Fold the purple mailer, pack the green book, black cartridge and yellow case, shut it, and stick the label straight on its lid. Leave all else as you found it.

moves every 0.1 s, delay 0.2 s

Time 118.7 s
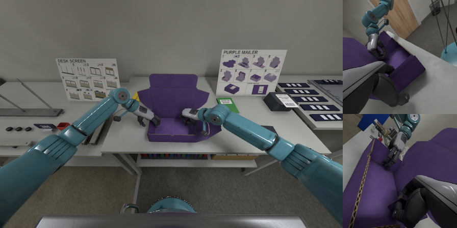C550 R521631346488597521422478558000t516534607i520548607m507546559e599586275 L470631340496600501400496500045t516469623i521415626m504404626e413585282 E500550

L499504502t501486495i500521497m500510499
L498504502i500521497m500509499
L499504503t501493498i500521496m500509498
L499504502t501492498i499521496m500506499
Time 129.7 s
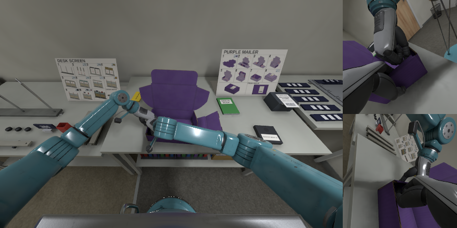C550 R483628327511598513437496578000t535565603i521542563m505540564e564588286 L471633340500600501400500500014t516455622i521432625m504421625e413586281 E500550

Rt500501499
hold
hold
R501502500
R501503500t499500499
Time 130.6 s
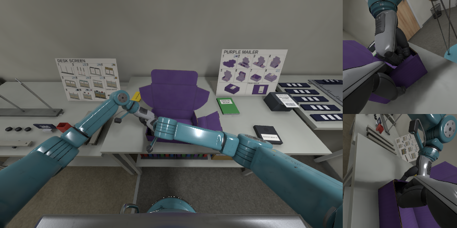C550 R483629327511599513437497578000t534565601i521542563m505540564e564588285 L471633340500600501400500500014t516455622i521432625m504421625e413586281 E500550

R498476500
R496476501t500501500e496489509
R493477501
R490480501
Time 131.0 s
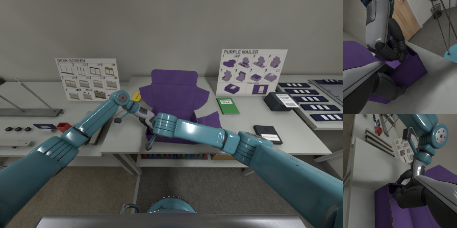C550 R482621327511598513437496578000t534565602i521542563m505540564e563586288 L471633340500600501400500500014t516455622i521432625m504421625e413586281 E500550

R492488500
hold
R500500500
hold
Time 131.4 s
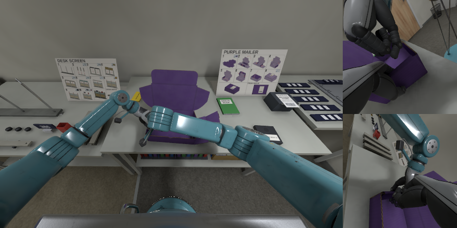C550 R479616327511598513437496578000t534565602i521542563m505540564e560583290 L471633340500600501400500500014t516455622i521432625m504421625e413586281 E500550

hold
R497508501500501500500
R495515501500502500500
R496516500
R500512500
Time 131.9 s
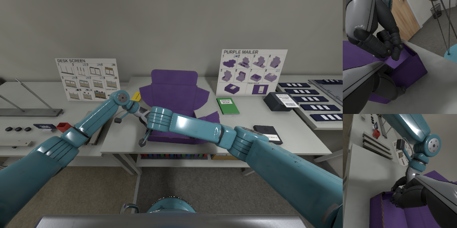C550 R478619327511598513439497579000t534565602i521542563m505540564e559584289 L471633340500600501400500500014t516455622i521432625m504421625e413586281 E500550

R502510500
R503511500
R503514500t500499501
R503516500t500498503
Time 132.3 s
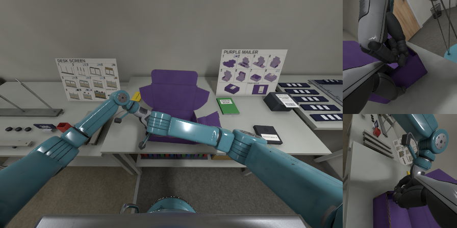C550 R478622327510598514439495579000t534567599i521542563m505540564e559586288 L471633340500600501400499500014t516455622i521432626m504421625e413586281 E500550

R503515501499501498500t500498504
Rt500496506
Rt500495508
hold
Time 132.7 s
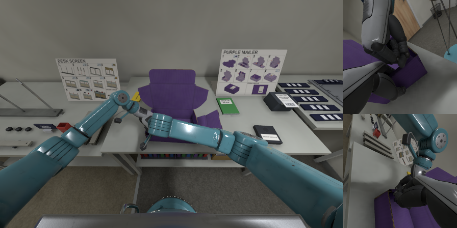C550 R478623327508599514439494579000t534569596i521542563m505540564e560587287 L471633340499600501400499500014t516456622i521432625m504421625e413586281 E500550

Rt500494509
R504515501t499495508
R506517501t499494509
R507518501t499493509
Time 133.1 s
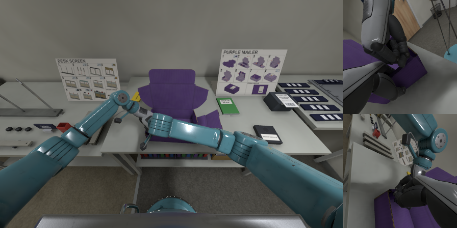C550 R478623327508599514439494579000t534568597i521542563m505540564e560587287 L471633340500600501400500500015t516456622i521432625m504421625e413586281 E500550

R506518501t499492510
Rt499492511
Rt499491511
Rt499490512
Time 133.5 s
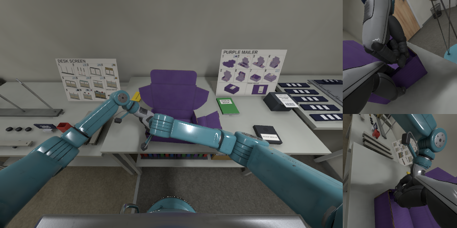C550 R478623327507599515439493579000t534569597i521542563m505540564e561587287 L471633340500600501400500500015t515456622i521432625m504421625e413586282 E500550

R505518501
R506520501t499489513
R507522501t499488513
Rt499488514
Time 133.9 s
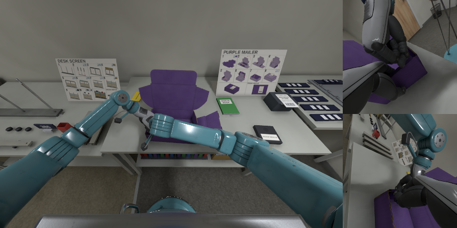C550 R478623327507599515439492579000t534569597i521542563m505540564e561587287 L471633340500600501400500500015t515456622i521432625m504421625e413586282 E500550

Rt498487515
Rt498486515
Rt498485516
hold
R507523501t498484517
R507524501t498483517
R508525501t498482518
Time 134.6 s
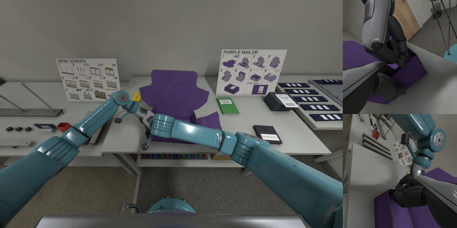C550 R478623328506599515439492578000t534569598i521542563m505540564e562587287 L471633340500600501400500500014t515456622i521432625m504421625e413586282 E500550

Rt498481518 L499501502499500500500
Rt498480519
Rt498479519
Rt498478520
Rt498477520 Lt502494498i500503499m500501500
R507524501 Lt503484492i500507498m500504499
R507522501t497477519 Lt505475486i500514496m500508498
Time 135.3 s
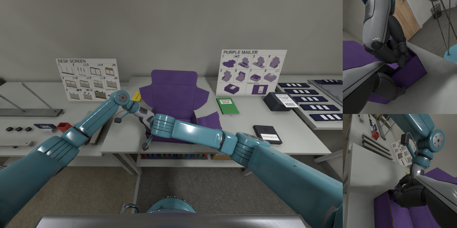C550 R478623328505599515439491578000t534568599i521543563m505540564e562587287 L471633340499600501400499500014t516455622i521432625m504421625e413586282 E500550

R507521501t497477518 Lt505475486
R507520500t498476518 Li499516496
R507520500 Lt504477487i499517495m500503500
Rt498475517 Li499517495m500502500
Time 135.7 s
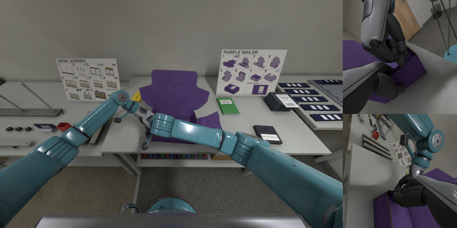C550 R478622327506599515439492579000t534567601i521543564m505540564e562587287 L470633340499600501400499500007t517451621i522432625m504428623e413586282 E500550

R508520500t498475517
Rt498476516 Lm500501500
Rt498475517
Rt499474517
hold
Rt499474517
Rt499473517 Lt505477486
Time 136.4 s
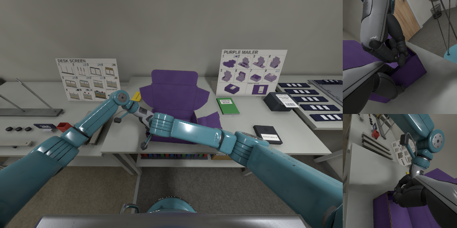C550 R478622328507599515439493579000t534566602i521542564m505540564e561587287 L470633340500600500400500500007t517451621i522431626m504428624e413586282 E500550

hold
Rt499474517
R508521499
R509523499t499475516 Lt505476485
R509524499
R509525499t500476516
R509526500t500477516
R509527500
hold
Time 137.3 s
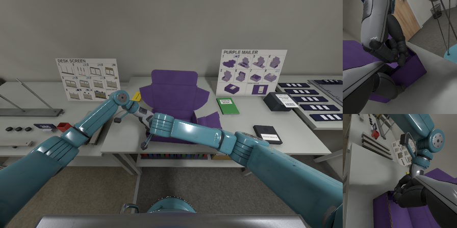C550 R478622328506599515439492579000t534566600i521542563m505540564e561587287 L470633340500600501400500500006t517451621i522431626m504428624e413586282 E500550

hold
Lt505475484i499516495m500501500
hold
Rt499476518
L502501501
R508526500 L502502501
R508527500 L502503501
L502504501
Rt499475518 L502505501
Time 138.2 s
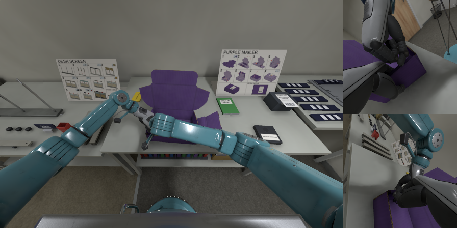C550 R478622328505599515439491579000t534566599i521542563m505540564e562587287 L470633341500600501400500500006t517451620i521431625m504428624e413586282 E500550

R508528500 L502506501
hold
L502506501
hold
Rt499474519
hold
Rt499474520
hold
Rt499473520
R507521500
R504509500e495496504
R503499497499501495500t499473520e497494505
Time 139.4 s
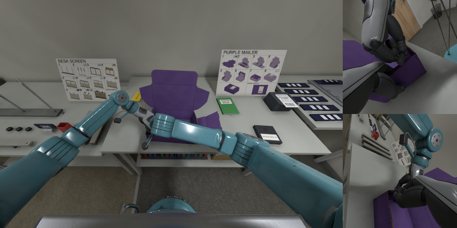C550 R478623328505599515439491579000t534566599i521542563m505540564e562587287 L470634341500600501400500500006t517450620i522431625m504428624e413586282 E500550

R504490492502500498500
R506490484506499501500t501480512 L500505501
R507498476509498504500t501488506
R508506472511497507500t502505497
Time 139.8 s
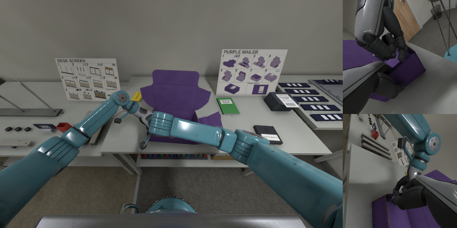C550 R479618325507598517439491579000t533550614i521542563m505540564e563586288 L471634340500600500400500500004t518448619i522430625m504427624e414586281 E500550

R507511471511497508500t502513492
R506518478510498507500t501517488
R504525489508498506500t500515489
R502523499505498504500t500511491
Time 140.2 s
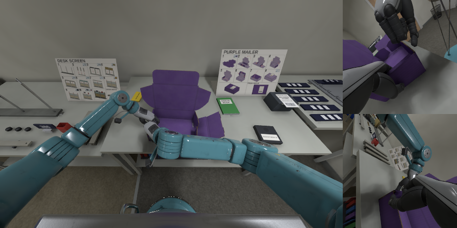C550 R481620315497595531438473574000t535551613i521542563m505540564e572594279 L471634340501600500400501500004t518448619i522430625m504427624e414586281 E500550

R501514505
R500504508e501497503
R501501508e500495505
R501501508e500496504
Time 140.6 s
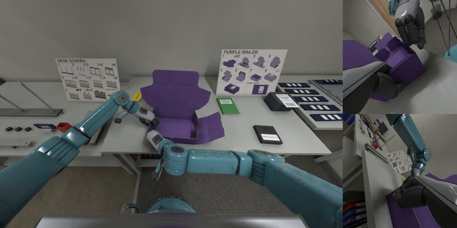C550 R482627315492592537438466571000t535564603i521542563m505540564e575596276 L471634340501600500400501500004t518448619i522430625m504427624e414586281 E500550

R501501508e500498503
R501500508e500498503
R501501508e500498503
R501501508500501500500t499502499
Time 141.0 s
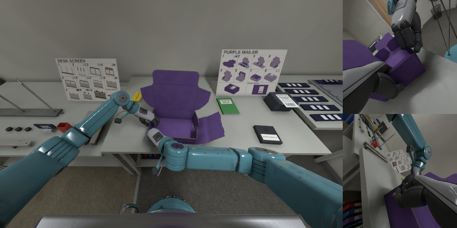C550 R482627317492593537438466571000t535564602i521542563m505540564e575594278 L471634340501600500400501500004t518448619i522430625m504427624e414586281 E500550

hold
hold
Rt498502499
hold
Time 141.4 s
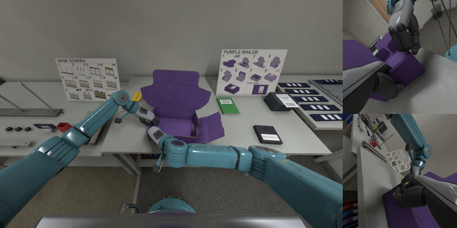C550 R482627319492593537438466571000t535564602i521542563m505540564e575594278 L471634340501600501400501500004t517447619i522430625m504427624e414586281 E500550

hold
R508485495497501498500t498503499
R518470490494502495500
R528468498493497493500
R536476511494491492500t500500499e534470516
R541486522496486493500t501500500e545464512
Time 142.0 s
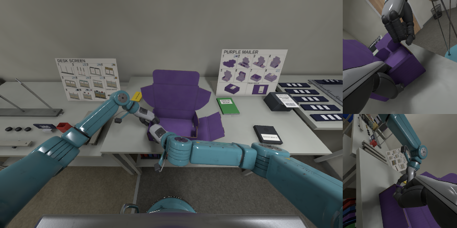C550 R489618317497595531436474573000t534566602i521542563m505540564e579590281 L471634340501600501400501500004t517447619i522430625m504427624e414586281 E500550

R543493526497484494500
R544496527498483494500
R544496528498483494500
R543496528498483494500t499500499
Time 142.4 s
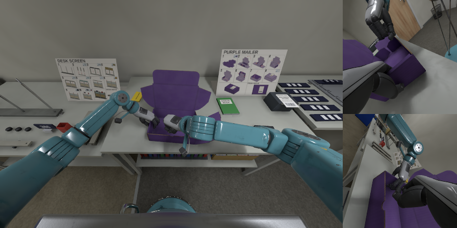C550 R507614327500596527420484558000t535565602i521542563m505540564e597575284 L471634340501600501400501500004t517447619i522430625m504427624e414586281 E500550

R543496528498483494500
R543497528498483495500
R543499528498484495500
R539506531498488496500
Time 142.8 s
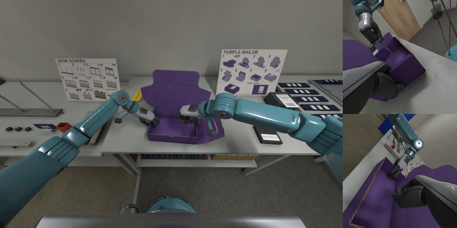C550 R525613338501597525407492537000t534565602i521542563m505540564e609561283 L471634340501600501400501500004t517447619i522430625m504427624e414586281 E500550

R533513531499493498500
R520512520
hold
R500501501
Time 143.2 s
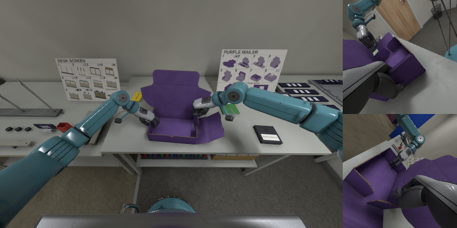C550 R538616349502597524404495526000t534565602i521542563m505540564e610559283 L471634340501600501400501500004t517447619i522430625m504427624e414586281 E500550

hold
hold
R502505502
R504509504500499500500
R504512504
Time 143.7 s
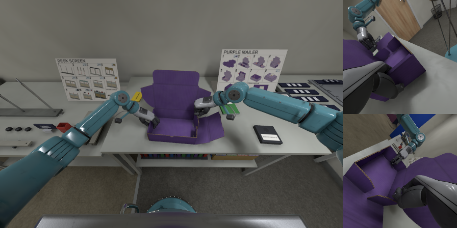C550 R539616350502597524404496526000t534565602i521542563m505540564e610559283 L471634340501600501400501500004t517447619i522430625m504427624e414586281 E500550

R502512502
R500510500
R500507499
R500505500
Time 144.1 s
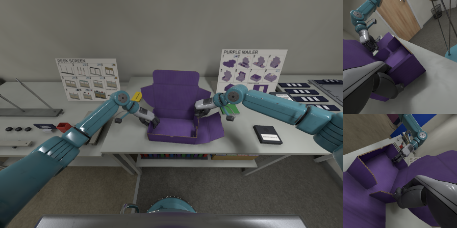C550 R540621351502597524403495525000t534565602i521542563m505540564e609561283 L471634340501600501400501500004t517447619i522430625m504427624e414586281 E500550

R500505499
R500505499
R500506498
R500507497
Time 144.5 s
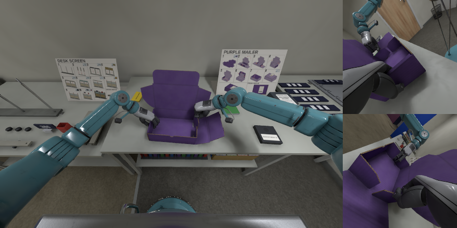C550 R540623350502597524403495525000t534565601i521542563m505540564e609562283 L471634340501600501400501500004t517447619i522430625m504427624e414586281 E500550

R500508497t501500502
R500509497
R500509497t501499503
Rt500497504 L499506499
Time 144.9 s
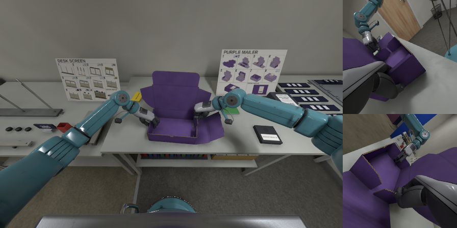C550 R539623350501597524403495525000t534567599i521542563m505540564e609563283 L471634341501600501400501500004t517447619i522430625m504427624e414586281 E500550

Rt500497505 L499507499
Rt500496505
Rt500496506
Rt500495506 L500507499i498519495m501503500
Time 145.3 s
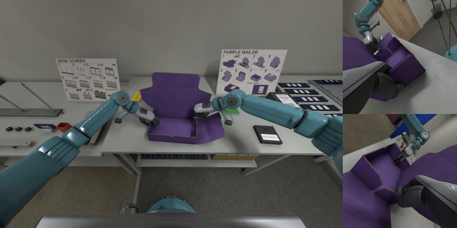C550 R539624349501597524403494525000t534568599i521542563m505540564e609563283 L471634341501600501400501500004t517447619i522430625m504427624e414586281 E500550

hold
Rt500495506
Rt500494506
hold
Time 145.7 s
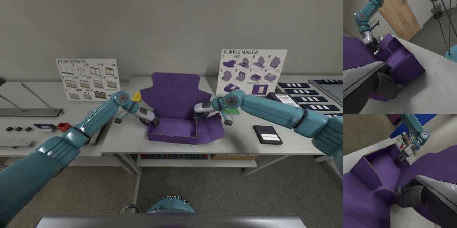C550 R539624349501597524403494525000t534567600i521542563m505540564e609563283 L471634341501600501400501500004t517447619i520430625m505427625e414586281 E500550

R502509499
R502511499t501494506
R503512498t501493506
R503513498
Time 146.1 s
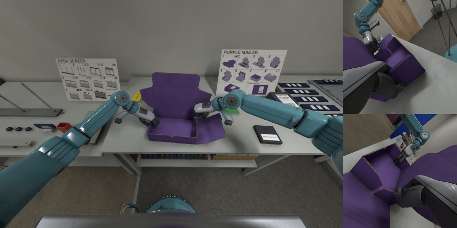C550 R539624349501597524403494525000t534567601i521542563m505540564e609563283 L471634341501600501400501500004t516447619i520430625m505427625e414586281 E500550

R503514497t501493507
R503514497t501492508
R502514498
R502514498t501491508
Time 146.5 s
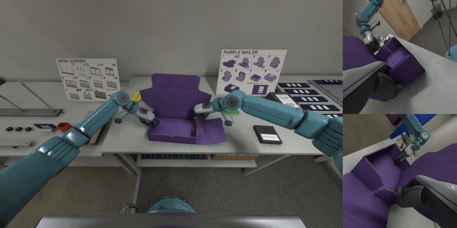C550 R539624349500597524403494525000t534567600i521542563m505540564e610563282 L471634341501600501400501500004t516447619i520430625m505427625e414586282 E500550

Rt501491509
hold
Rt501490509
Rt502490509
hold
R503513498t502489510
R503506498e501497501 Li500518496
R503498498
R503491499t502489509
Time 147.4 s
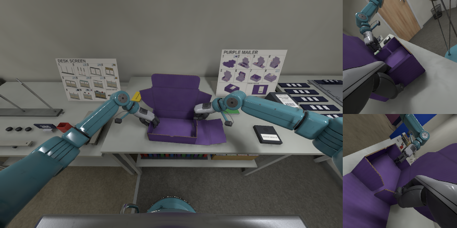C550 R539624348500597524403494525000t534566602i521542563m505540564e610563282 L471634340501600501400501500004t516447619i520430625m505427625e414586281 E500550

R499484498t502491506
R483478491500503499500t501496503
R465477483500506500500t499506495
R454484480499511500500t499509493
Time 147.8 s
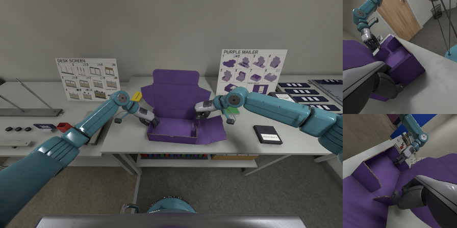C550 R537618346502597523404496527000t536556610i521542563m505540564e611559282 L471634340501600501400501500004t517447619i521429626m505427625e414586281 E500550

R451493481498516501500t499508492
R450498482498519501500t499505495
R451499483498520501500
R452499483498521502500
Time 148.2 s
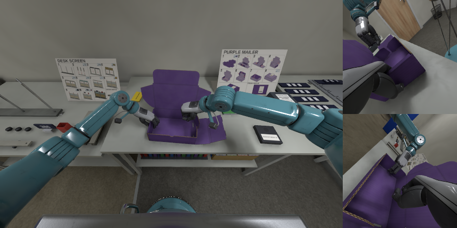C550 R518613338506598521411496545000t535564603i521542563m505540564e602562288 L471634340501600501400501500004t517447619i521429626m505426625e414586281 E500550

R452500483499521502500e452517515
R451500483499520501500
R450502484498519501500
R450511489498515501500
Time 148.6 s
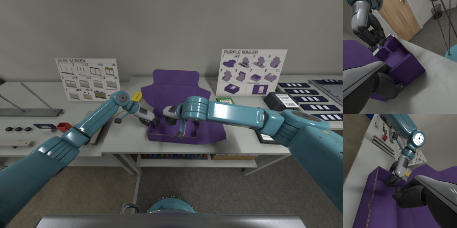C550 R498613330510598516428496569000t534565602i521542563m505540564e583570295 L471634340501600501400501500004t517447619i521429626m505426625e414586281 E500550

R453519495499509500500
R470515499500504500500
hold
L500507499
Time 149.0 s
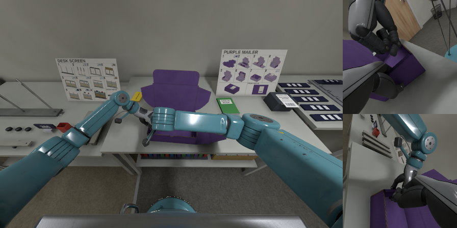C550 R480618327512598513439497579000t534565602i521542563m505540564e562575295 L471634340501600501400501500004t517447618i521429626m505426625e414586281 E500550

R501501500
Lt506480487i500519495m499503499
R501503502501500501500
R501505504504500503500
